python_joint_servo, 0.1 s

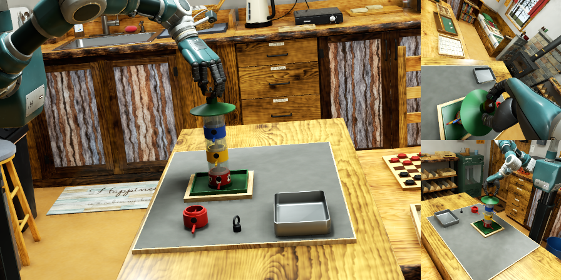R joints 124 12 -119 90 -89 88 -62, 580 -18 272, 0 1 -100, 67 -75 -1, 32, tips 15 24 124, 24 71 125, 6 71 125, -10 40 60, -22 40 54. Torso joints 731. Base. Camera 790 -1610 644, -13 95 -30, 99 11 -10
arm.servo_j([2.166, 0.215, -2.073, 1.569, -1.551, 1.541, -1.087])
arm.gripper.move(0.032)
arm.move_thumb(0.015, 0.024, 0.124)
arm.move_index(0.024, 0.071, 0.125)
arm.move_middle(0.006, 0.071, 0.125)
arm.move_ring(-0.010, 0.040, 0.060)
arm.move_little(-0.022, 0.040, 0.054)
torso.move(0.731)
base.move(0.000, 0.000, 0.000)

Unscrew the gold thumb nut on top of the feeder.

arm.servo_j([2.116, 0.067, -2.111, 1.297, -1.338, 1.780, -0.770])
arm.gripper.move(0.033)
arm.move_thumb(0.015, 0.023, 0.124)
arm.move_middle(0.006, 0.070, 0.125)
arm.move_ring(-0.010, 0.040, 0.062)
arm.move_little(-0.022, 0.040, 0.055)
torso.move(0.730)
